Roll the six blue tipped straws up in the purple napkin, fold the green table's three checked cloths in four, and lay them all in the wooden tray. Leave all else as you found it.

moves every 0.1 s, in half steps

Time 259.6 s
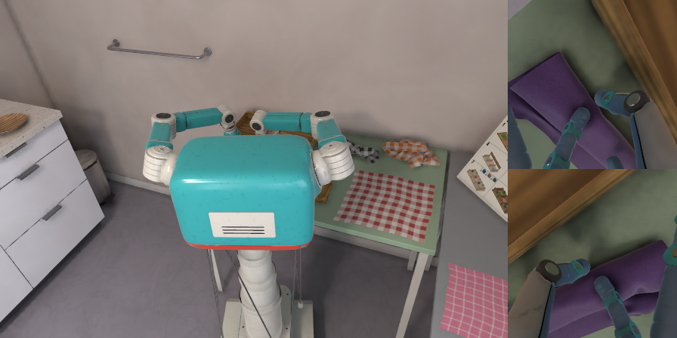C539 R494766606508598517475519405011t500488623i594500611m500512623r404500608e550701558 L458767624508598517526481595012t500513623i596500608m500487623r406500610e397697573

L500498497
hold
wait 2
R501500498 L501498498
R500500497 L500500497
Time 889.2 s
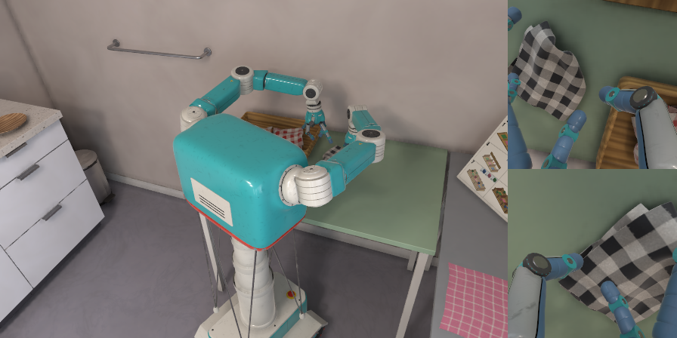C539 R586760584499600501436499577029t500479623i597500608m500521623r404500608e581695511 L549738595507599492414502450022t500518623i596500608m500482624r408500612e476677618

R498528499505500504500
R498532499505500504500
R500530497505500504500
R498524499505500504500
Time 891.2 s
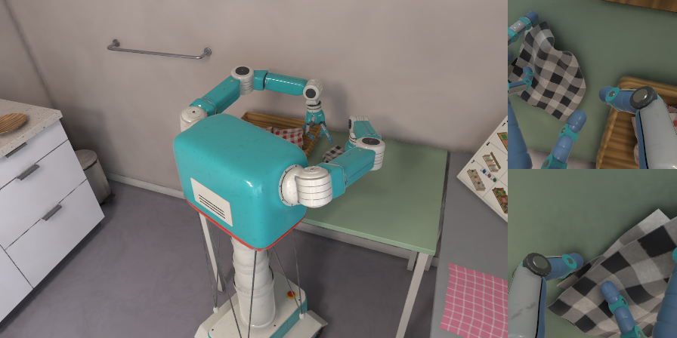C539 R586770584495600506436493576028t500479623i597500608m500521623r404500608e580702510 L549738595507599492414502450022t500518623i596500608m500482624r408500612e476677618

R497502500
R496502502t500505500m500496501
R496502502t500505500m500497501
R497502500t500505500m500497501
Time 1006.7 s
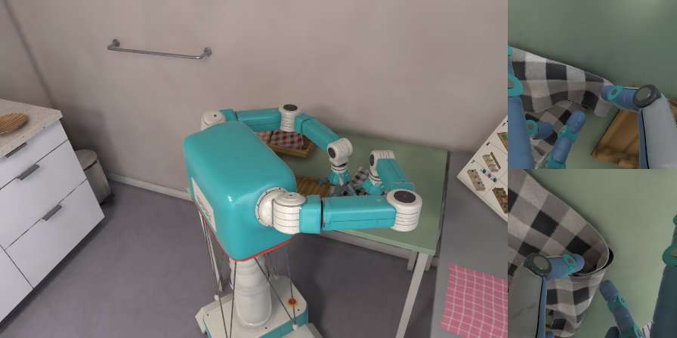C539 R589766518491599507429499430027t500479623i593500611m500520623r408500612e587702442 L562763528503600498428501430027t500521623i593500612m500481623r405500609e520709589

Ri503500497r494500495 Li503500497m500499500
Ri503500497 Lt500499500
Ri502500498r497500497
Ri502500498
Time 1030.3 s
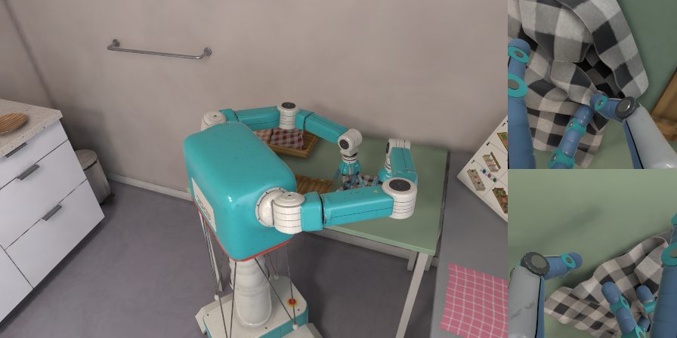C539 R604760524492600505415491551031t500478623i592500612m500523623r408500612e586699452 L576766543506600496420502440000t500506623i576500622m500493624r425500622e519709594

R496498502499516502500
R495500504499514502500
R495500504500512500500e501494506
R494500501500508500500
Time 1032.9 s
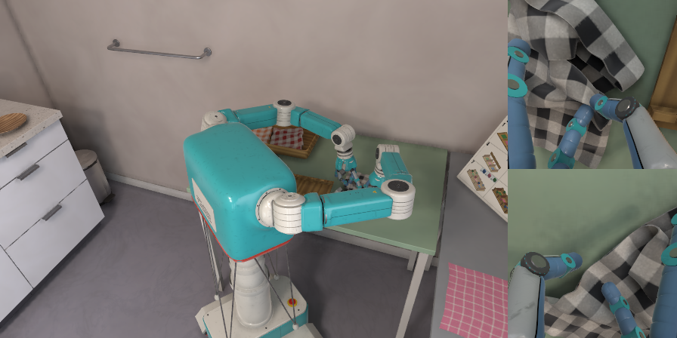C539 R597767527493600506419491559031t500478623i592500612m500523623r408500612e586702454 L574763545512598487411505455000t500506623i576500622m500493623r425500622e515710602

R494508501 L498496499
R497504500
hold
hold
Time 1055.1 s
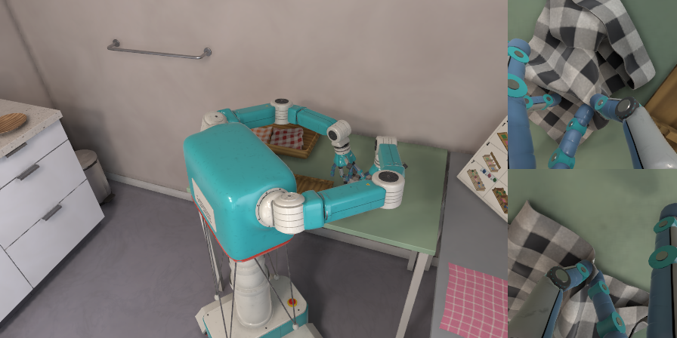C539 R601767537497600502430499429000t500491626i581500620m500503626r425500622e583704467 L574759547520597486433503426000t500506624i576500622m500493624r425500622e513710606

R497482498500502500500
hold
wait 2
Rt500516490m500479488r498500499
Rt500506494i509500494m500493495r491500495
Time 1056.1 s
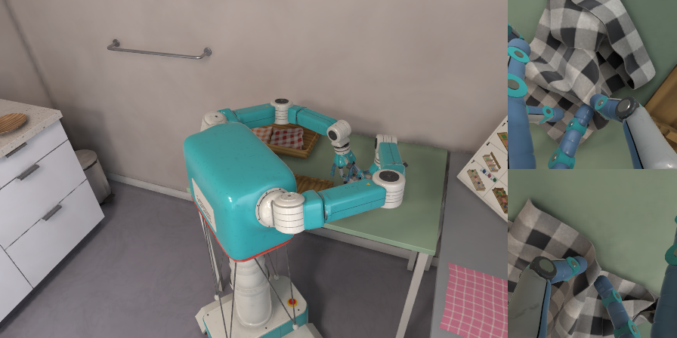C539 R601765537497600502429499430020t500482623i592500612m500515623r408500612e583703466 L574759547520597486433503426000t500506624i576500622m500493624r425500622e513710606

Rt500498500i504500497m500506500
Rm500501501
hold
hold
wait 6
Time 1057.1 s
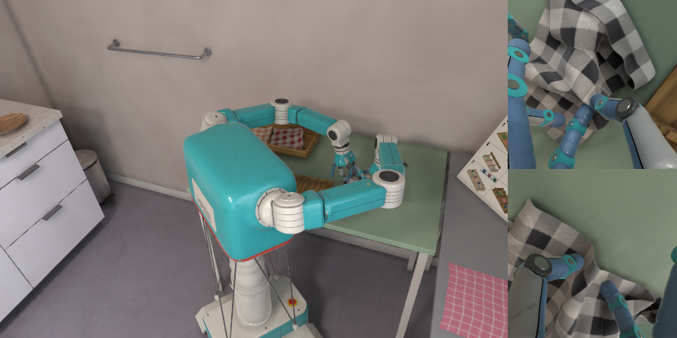C539 R601765537497600502429499430027t500480623i596500609m500520623r404500608e583703466 L574759547520597486433503426000t500506624i576500622m500493624r425500622e513710606

R501492498
R501488496
R501482496501500498500
R502480494
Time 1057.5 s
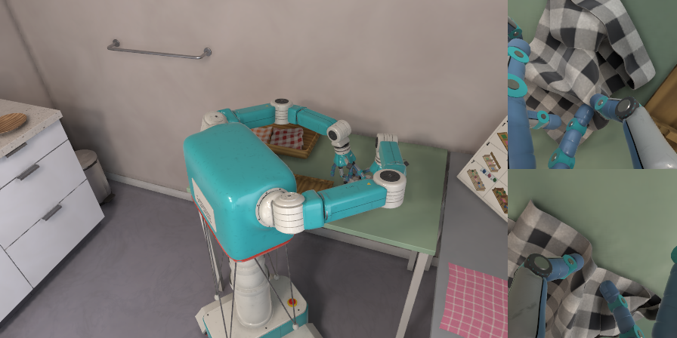C539 R601763536497600502429500430027t500480623i596500609m500520623r404500608e584702466 L574759547520597486433503426000t500506624i576500622m500493624r425500622e513710606

R503478492
R503478492
R502482491500504500500
R501488488500506500500
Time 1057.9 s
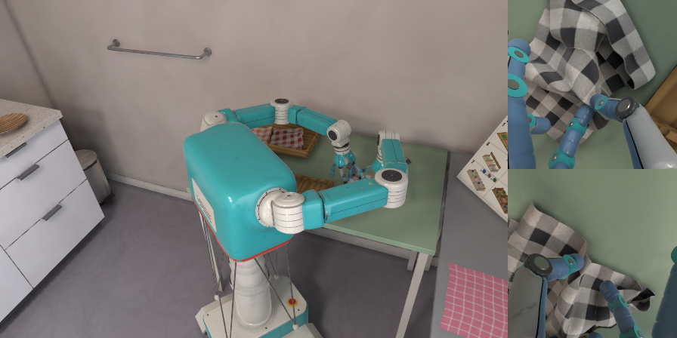C539 R602759535497600502428500431027t500480623i596500609m500520623r404500608e584700464 L574759547520597486433503426000t500506624i576500622m500493624r425500622e513710606

R501492488500508500500
R501494488500508500500
R501494488498508499500e502490491
R501494488498508499500
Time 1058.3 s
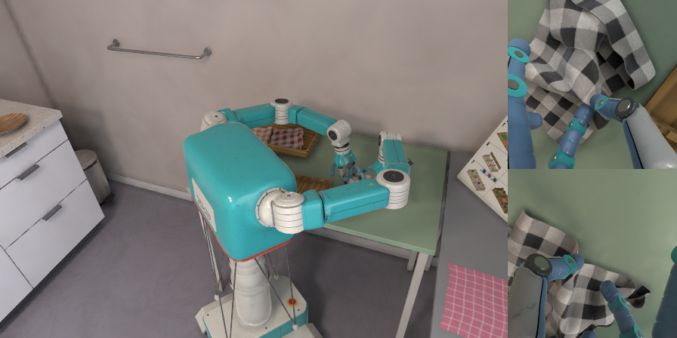C539 R603759532498600502424500435027t500480623i596500609m500520623r404500608e585699461 L574759547520597486433503426000t500506624i576500622m500493624r425500622e513710606

R501492488500508500500
R501494488500508500500
R501494488500508500500
R500494490500508500500
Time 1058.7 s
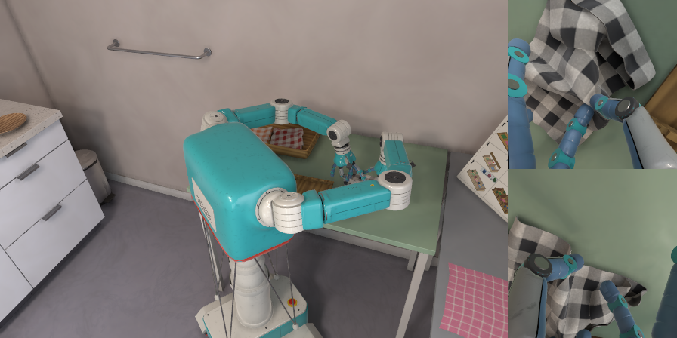C539 R603758530498600502420500440027t500480623i596500609m500520623r404500608e585698459 L574759547520597486433503426000t500506624i576500622m500493624r425500622e513710606

R501494493500506500500
R499496494500504500500
hold
hold
hold
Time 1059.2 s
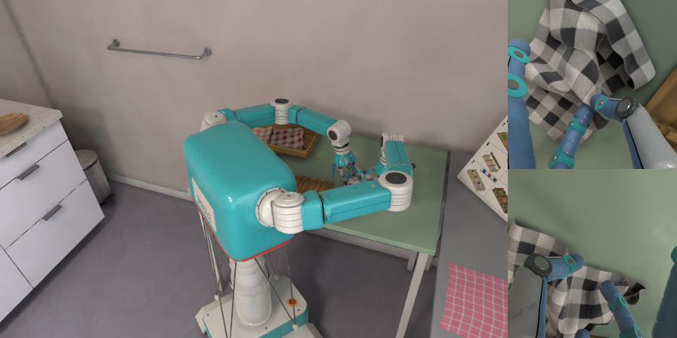C539 R603758529498600502418499442027t500480623i596500609m500520623r404500608e585698458 L574759547520597486433503426000t500506624i576500622m500493624r425500622e513710606

R501496508500498500500
R503498515500496500500
R503498525500494500500
R504498534498490499500
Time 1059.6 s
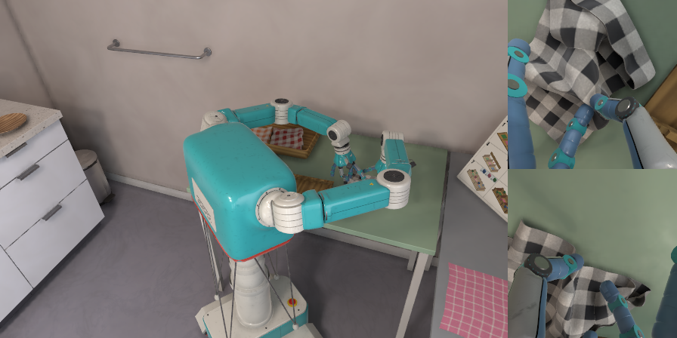C539 R604758532497600502419499441027t500480623i596500609m500520623r404500608e585698462 L574759547520597486433503426000t500506624i576500622m500493624r425500622e513710606

R508496539498488499500
R510498543498488499500
R509500545500488497500
R506502545501488498500
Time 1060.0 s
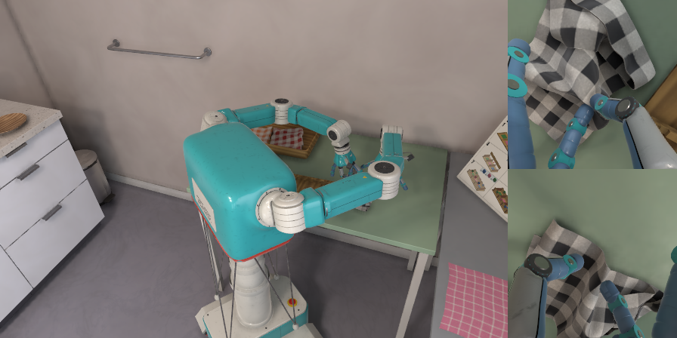C539 R607758542498600501426499433027t500480623i596500609m500520623r404500608e581699474 L574759547520597486433503426000t500506624i576500622m500493624r425500622e513710606

R504506544501488498500
R504510541500490500500
R503514535500492500500
R501514528501492498500
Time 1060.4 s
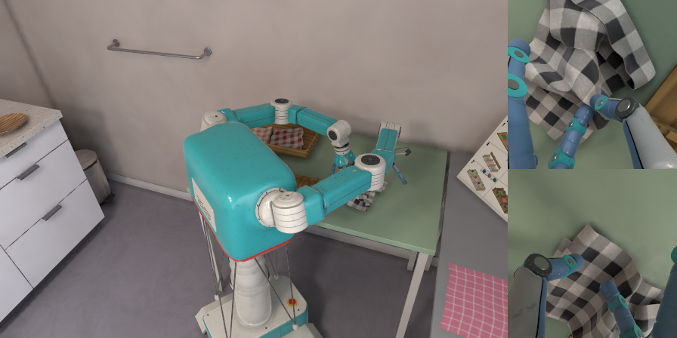C539 R608760550497600500431499428027t500480623i596500609m500520623r404500608e573702487 L574759547520597486433503426000t500506624i576500622m500493624r425500622e513710606

R499514517
R498510509
R499506504
hold
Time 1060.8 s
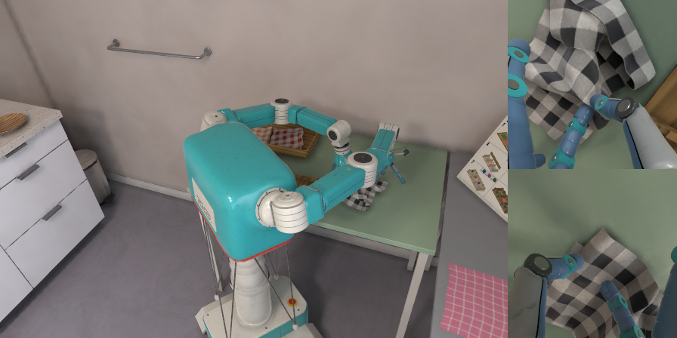C539 R608764553498600501433499426027t500480623i596500609m500520623r404500608e570704492 L574759547520597486433503426000t500506624i576500622m500493624r425500622e513710606

hold
hold
R497500500
R496504502498500499500
R492508504498502499500
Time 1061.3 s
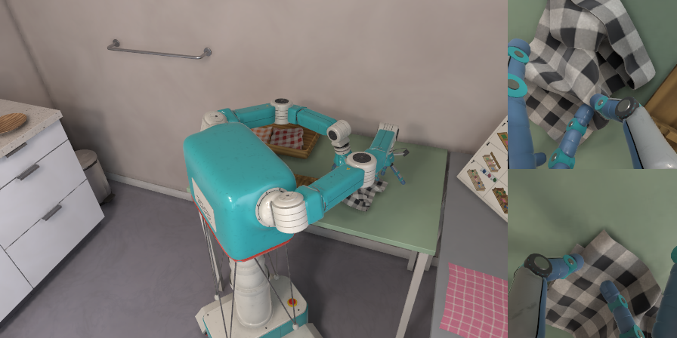C539 R608765554498600501433499426027t500480623i596500609m500520623r404500608e569704493 L574759547520597486433503426000t500506624i576500622m500493624r425500622e513710606

R492510504500504497500
R496514502
R497514500
R496512499500502500500
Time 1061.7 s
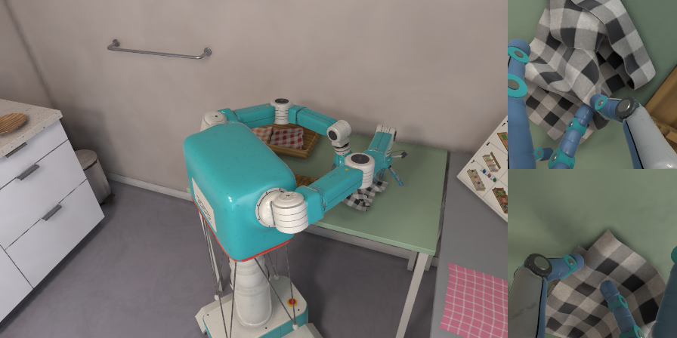C539 R607768555499600500431500427027t500480623i596500609m500520623r404500608e568706494 L574759547520597486433503426000t500506624i576500622m500493624r425500622e513710606

R497508498
hold
hold
hold
R500500500
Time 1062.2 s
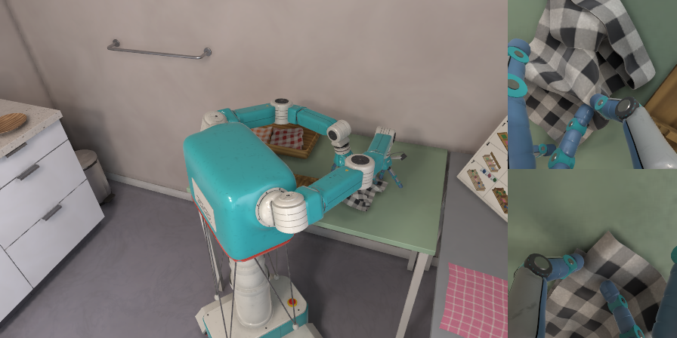C539 R607770555499600500431500428027t500480623i596500609m500520623r404500608e568707493 L574759547520597486433503426000t500506624i576500622m500493624r425500622e513710606

R502502501
hold
hold
hold
hold
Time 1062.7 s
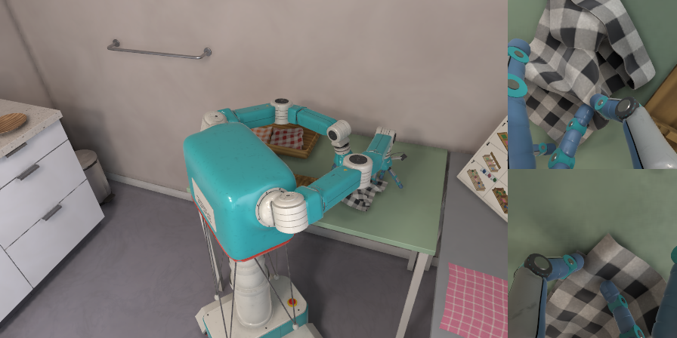C539 R607770555499600500431500428027t500480623i596500609m500520623r404500608e567707495 L574759547520597486433503426000t500506624i576500622m500493624r425500622e513710606

R498500499
R498502499
R498504499
R498504499
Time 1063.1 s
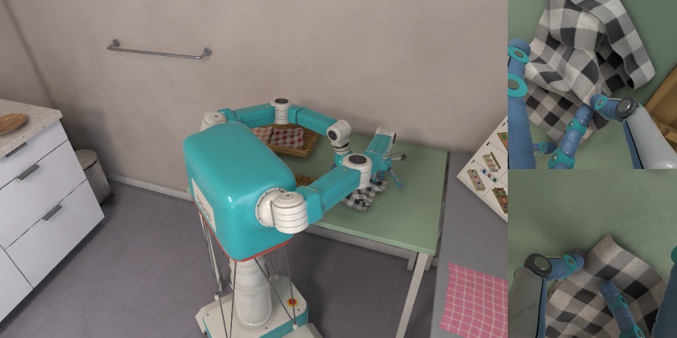C539 R607771555499600500431500428026t500480623i596500609m500519623r404500608e567708495 L574759547520597486433503426000t500506624i576500622m500493624r425500622e513710606

R498504499
hold
R498506499
Rt500501500m500501501
R498504499
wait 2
Rt500505500m500496501
R495504496
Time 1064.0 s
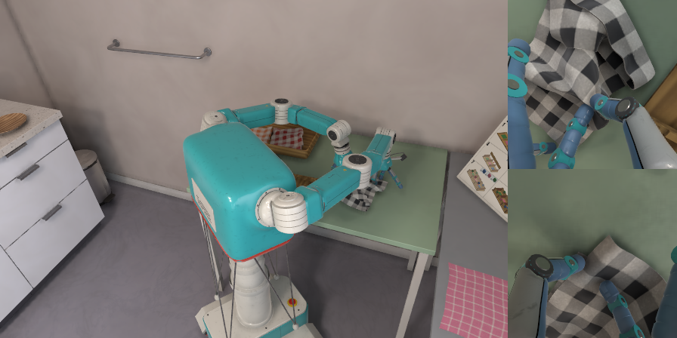C539 R607771555499600500431500428023t500482623i596500609m500519623r404500608e567708495 L574759547520597486433503426000t500506624i576500622m500493624r425500622e513710606

R494504495t500505500m500496500
R495506494t500505500m500496500
Rt500505500m500496500
R495504494t500504500
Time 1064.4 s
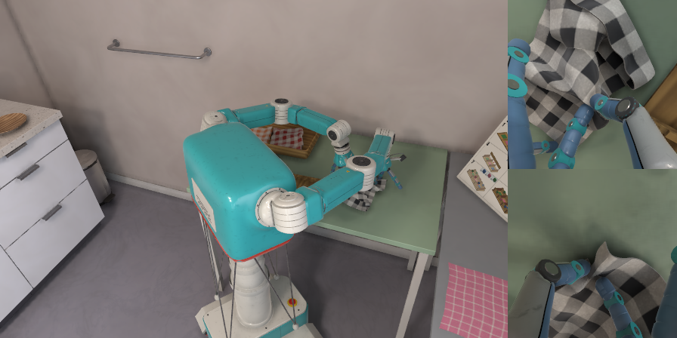C539 R606771554500600500431500428011t500489623i596500609m500513622r404500608e569708492 L574759547520597486433503426000t500506624i576500622m500493624r425500622e513710606

R493504492t500504500m500497501
R493506492t500505500m500497501
Rt500505500m500496501
R494506495t500500499m500496500
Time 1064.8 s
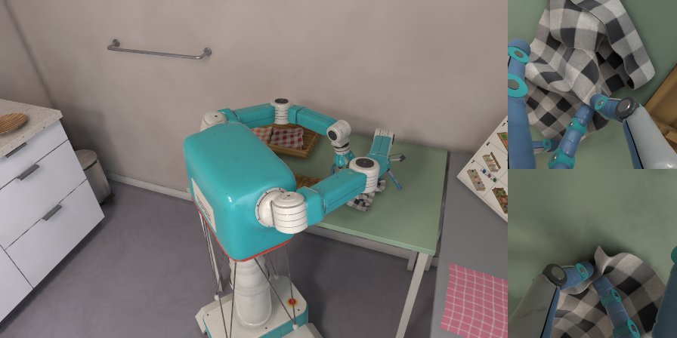C539 R606771553500600501431500428004t500492624i596500609m500510623r404500608e571707490 L574759547520597486433503426000t500506624i576500622m500493624r425500622e513710606

R494506495t500498499m500495500
Rt500509495i499500501m500490494r501500501
Rt500518491i496500503m500481487r504500503
Rt500523486i495500504m500475480r505500504
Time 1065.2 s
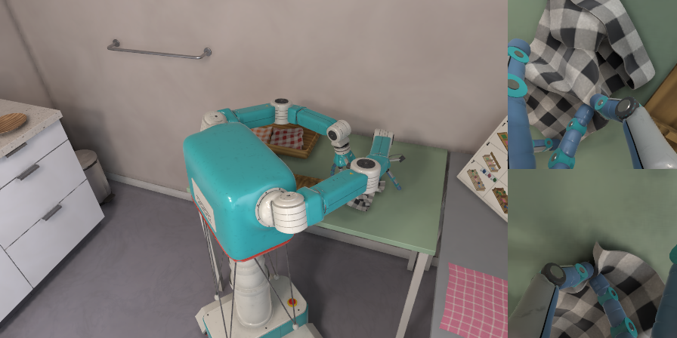C539 R605771553500600501431500428000t500493623i595500610m500505622r405500610e572707489 L574759547520597486433503426000t500506624i576500622m500493624r425500622e513710606

R498504496i495500504m500476481r505500504
Ri495500504r505500504
Ri495500504r505500504
Ri494500504r506500504
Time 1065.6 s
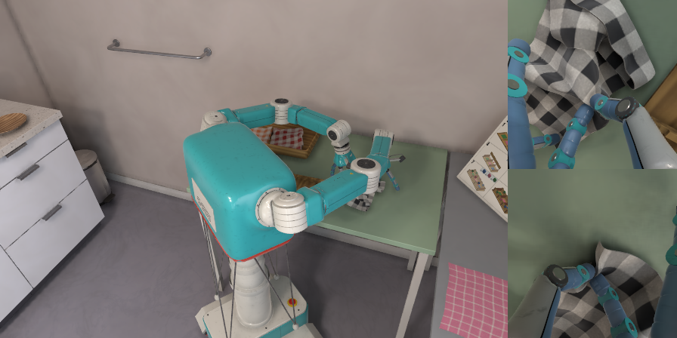C539 R605771553500600501431500428000t500494623i589500615m500505622r411500615e572707489 L574759547520597486433503426000t500506624i576500622m500493624r425500622e513710606

Ri494500504r506500504
Ri494500504r506500504
Ri494500503r506500503
Ri496500502r504500502
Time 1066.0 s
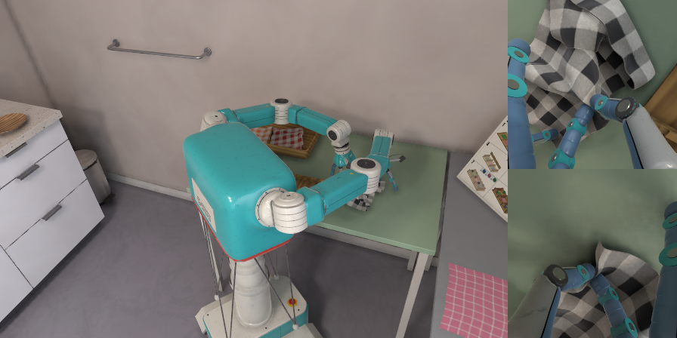C539 R605771553500600501431500428000t500494623i582500619m500505622r418500619e572707489 L574759547520597486433503426000t500506624i576500622m500493624r425500622e513710606

hold
Ri497500501r503500501
L498498499502500501500
R497502498i497500501r503500501 L498500496
R498498496i498500501r502500501 L498500493503500502500
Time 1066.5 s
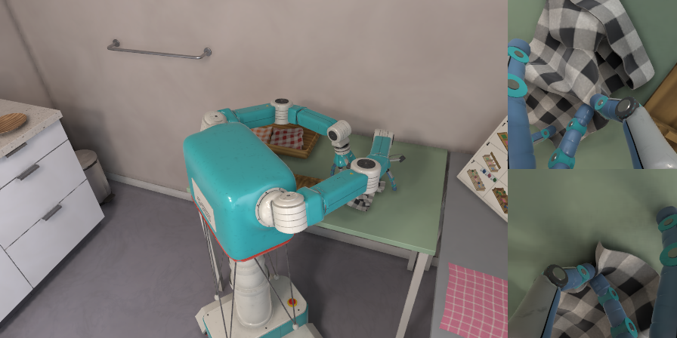C539 R605771553500600501431500428000t500494623i577500621m500505622r423500621e572707489 L574759546519597487433503426000t500506624i576500622m500493624r425500622e513710605

R498496496 L498502493504500505500
R498492499 L497502490504500505500
R498490499 L497502490504500505500
R498488499 L496502492504500505500
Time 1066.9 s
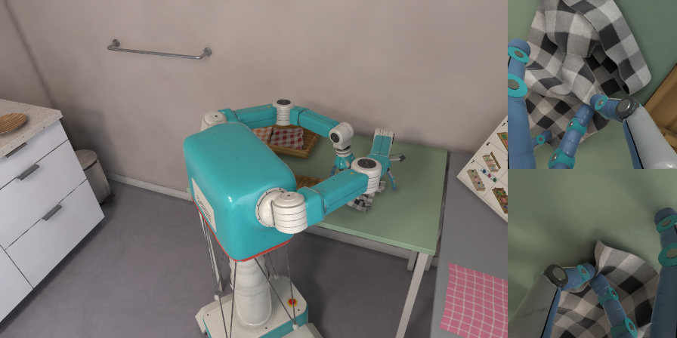C539 R605770553500600500431500428000t500493623i576500622m500505621r424500622e572707488 L574760545515598489433502426000t500506624i576500622m500493624r425500622e515710602

R500490497 L496504492504500505500
R498490499 L497504490504500505500
R500490500502500501500 L497504490504500505500
R498490499502500504500 L496506492505500504500
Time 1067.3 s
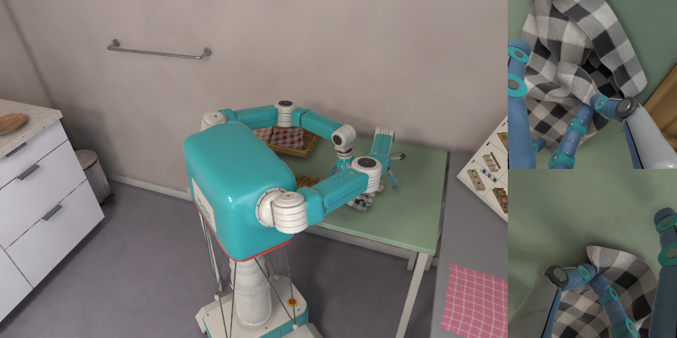C539 R605768552499600500431499428000t500494623i575500622m500505621r424500622e572706488 L573762543511599492433501426000t500506624i576500622m500493624r425500622e516710599

R500488497502502504500 L497508490505500504500
R500486497502502504500 L497508490504500505500
R501488498502502504500 L496506492504500505500
R501490498502502504500 L496506492504500505500
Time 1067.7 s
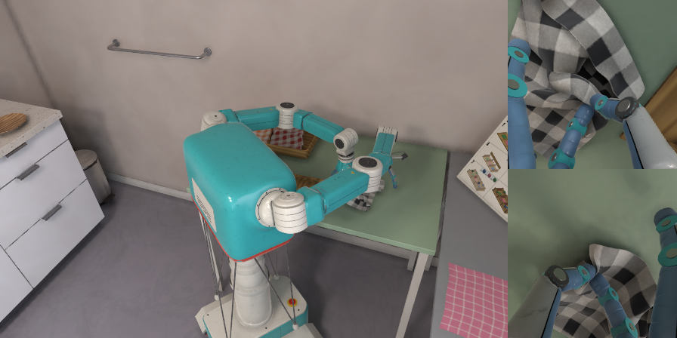C539 R605766552495600502430498429000t500494623i575500622m500505621r424500622e573705488 L573764541508600495433501426000t500506624i576500622m500493624r425500622e518710596

R498490499 L498506493504500505500
R500490497502500501500 L498504493
R498492499502500501500 L498502493502500501500
L498500499502500501500
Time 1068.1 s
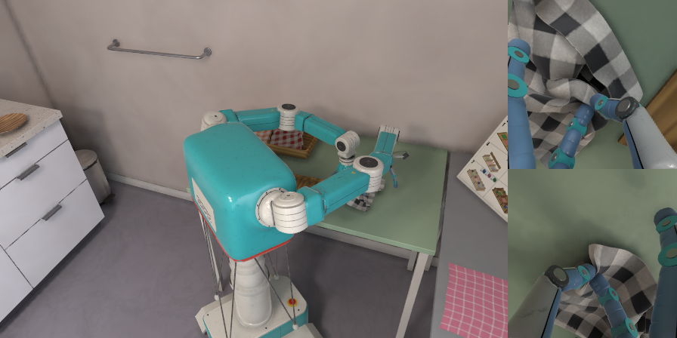C539 R606765552494600503429498429000t500494623i575500622m500505621r424500622e573705487 L572766540505600497433501426000t500506624i576500622m500493624r425500622e519710593

hold
hold
hold
R502494501502500501500
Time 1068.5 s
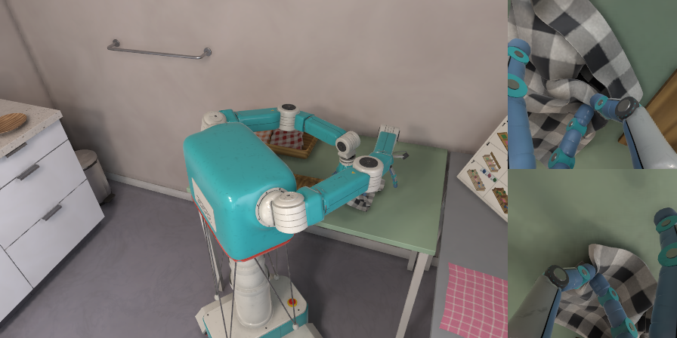C539 R606765552494600503429498429000t500494623i575500622m500505621r424500622e573705487 L572766540505600497433501426000t500506624i576500622m500493624r425500622e519710593

R504488505503502500500
R504484508504502498500
R505482506504502498500
R504482505504502498500
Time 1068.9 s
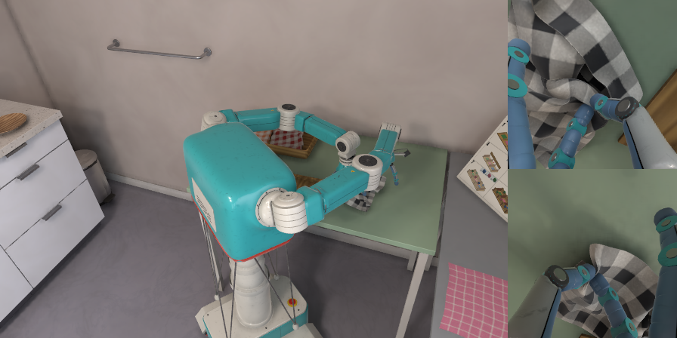C539 R607762554494600506428500430000t500494623i575500622m500505621r424500622e573704488 L572766540505600497433501426000t500506624i576500622m500493624r425500622e519710593

R504486505503502500500
hold
R499494502
R498496499501500498500
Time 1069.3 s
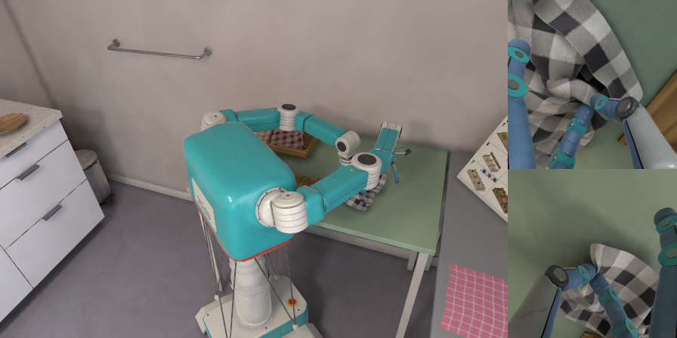C539 R607761554494600507428501431000t500494623i575500622m500505621r424500622e572703489 L572766540505600497433501426000t500506624i576500622m500493624r425500622e519710593

hold
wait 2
Lr499500500
Lt500494495i506500497m500511492r494500497
Lt500506498i513500493m500497497r485500491
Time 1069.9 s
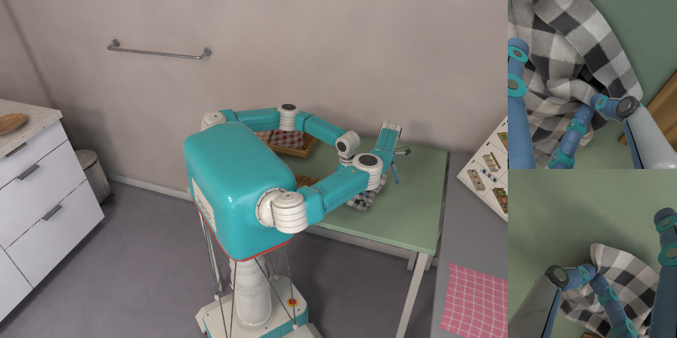C539 R608761554495600507428501431000t500494623i575500622m500505621r424500622e573703488 L572766540505600497433501426000t500507623i579500621m500493623r421500621e519710593

Lt500513499i515500491m500488499r485500491
Lt500514501i511500493m500486501r487500491
Lt500509501i508500493m500489502r491500493
Lt500503501i506500495m500495501r496500496
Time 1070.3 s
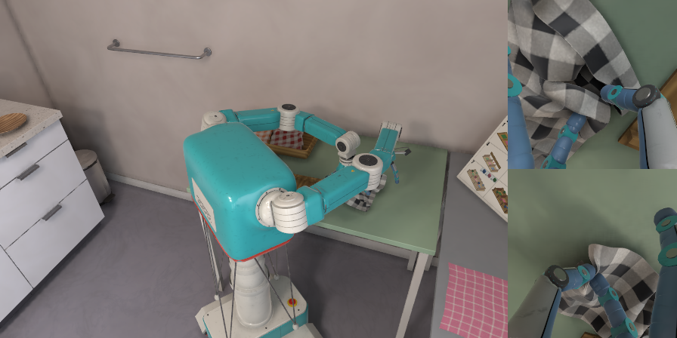C539 R607761554495600507428501431000t500494623i575500622m500505621r424500622e573703488 L572766540505600497433501426025t500520623i592500612m500482623r407500612e519710593

Lr497500497
Lr498500498
hold
hold
Li501500499
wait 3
Li502500498
hold
hold
L498490499
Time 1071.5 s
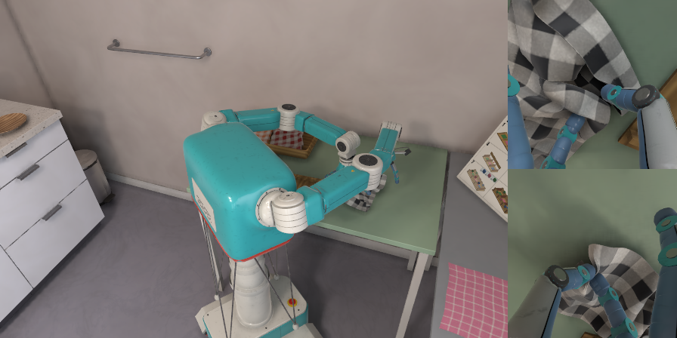C539 R607761554495600507428501431000t500494623i575500622m500505621r424500622e573703488 L572766540504600497433501426027t500520624i595500610m500480623r404500608e519710593

R501498498500500503500 L498482499
R502500497 L500474500500500503500
R502502497500500503500 L500470503
R505504496 L502470507
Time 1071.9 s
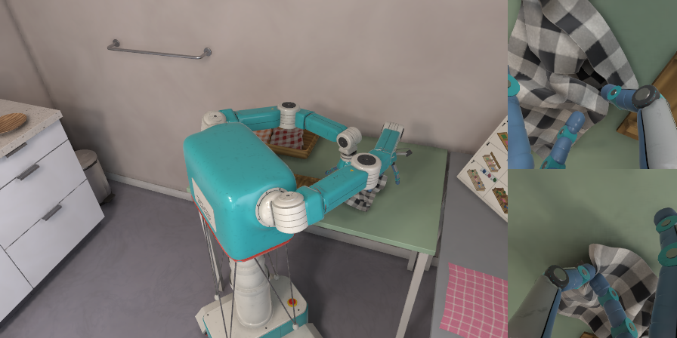C539 R608762554493599507428500431000t500494623i575500622m500505621r424500622e572704490 L573760541503600497433500426027t500520624i595500610m500480623r404500608e519708593

R504504495500502503500 L503472515502498501500
R504504495 L504478524
R502504494500500503500 L507482531500498500500
R501504496499502502500 L509486535
